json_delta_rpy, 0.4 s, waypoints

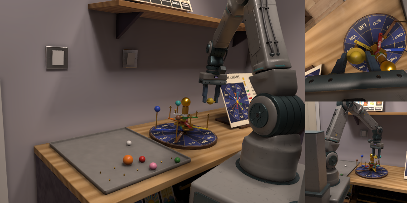R 415 -297 191, 0 1 -100, 56 83 1, 45. Base. Camera -127 722 423, 64 -74 -22, -75 -66 6

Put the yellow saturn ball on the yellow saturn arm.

{"arm": {"position": {"x": -0.7, "y": 0.7, "z": -9.1}, "grip": 0.32}}
